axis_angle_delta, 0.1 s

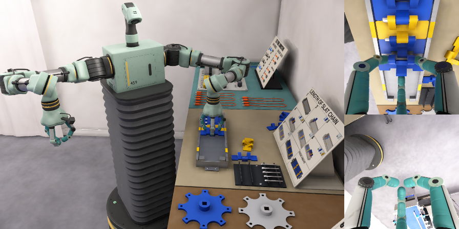R 387 -464 213, 0 0 -100, 6 -100 0, 12, tips 0 -14 132, 12 7 132, -12 7 133. L 421 220 74, 0 0 -100, 9 100 0, 56, tips 0 38 146, 34 -19 146, -27 -16 146. Base. Camera 1445 -520 807, -79 41 -45, 47 88 -4

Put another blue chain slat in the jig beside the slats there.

right position: 0.0 0.0 0.0; gripper: 1.2; thumb: 0.0 0.1 0.0; index: 0.1 0.0 0.0; middle: 0.0 0.0 0.0
left position: 0.0 0.1 -0.4; rotation: -0.47 -0.86 0.17 2.9; gripper: 4.1; thumb: 0.1 -1.5 -0.4; index: -1.4 1.7 -0.6; middle: 0.5 0.4 -0.2
base: 0.0 0.0 0.0
